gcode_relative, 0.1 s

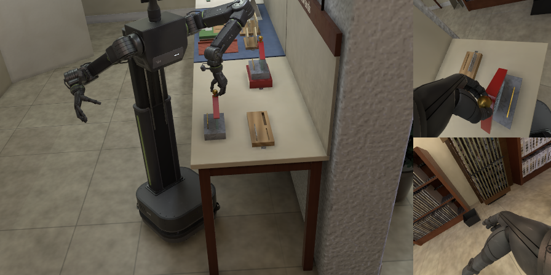R 233 -511 314, 79 39 -47, 27 -91 -30, 81, tips 13 -10 103, 18 89 104, 3 90 105, -11 90 102, -24 88 86. L 383 79 223, -46 -15 -88, -83 -28 48, 20, tips 14 -23 105, 20 -55 105, 5 -57 105, -8 -34 52, -17 -33 47. Base. Camera 1879 -1162 1246, -66 51 -55, 65 76 -7

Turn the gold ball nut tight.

T2 G91 G1 X-0.1 Y-1.0 Z0.1 A-0.4 B0.0 C-11.5 S4.7
T2 M100 (ring) 0.1 0.0 -1.0
